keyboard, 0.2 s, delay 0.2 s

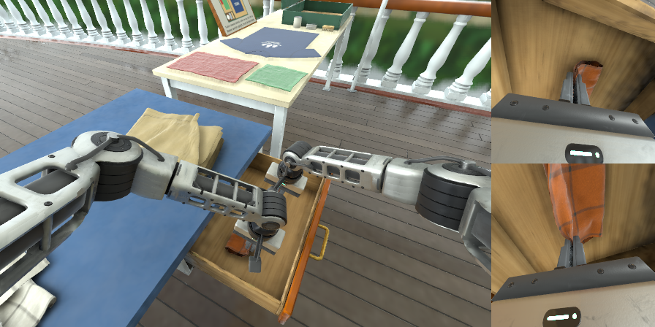R 103 561 413, -14 98 15, -89 -19 42, 3. L 15 562 245, -17 98 9, -89 -19 43, 4. Base. Head 2 45. Camera 1268, 0 71 71, 100 0 0

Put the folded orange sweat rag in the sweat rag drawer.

R> d6 f5 s2 k1 l1 x2 L> d6 f6 s2 k1 l2 x3
